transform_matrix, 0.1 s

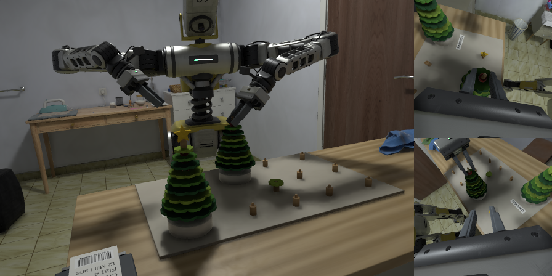R 403 -188 276, 19 68 -71, 97 -26 0, 29. L 425 34 201, 12 -70 -71, -98 -17 0, 29. Base. Camera 1312 -174 377, -96 13 -24, 15 99 -6
right matrix: 0.185 0.965 0.185 0.403 0.681 -0.262 0.684 -0.188 0.709 0.000 -0.705 0.276; gripper: 0.029
left matrix: 0.126 -0.985 0.121 0.425 -0.695 -0.175 -0.698 0.034 0.708 0.004 -0.706 0.201; gripper: 0.029
base: 0.000 0.000 0.000

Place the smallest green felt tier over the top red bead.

right matrix: 0.185 0.965 0.185 0.403 0.681 -0.261 0.684 -0.188 0.709 0.000 -0.705 0.276
left matrix: 0.125 -0.985 0.122 0.424 -0.694 -0.175 -0.698 0.038 0.709 0.002 -0.706 0.212
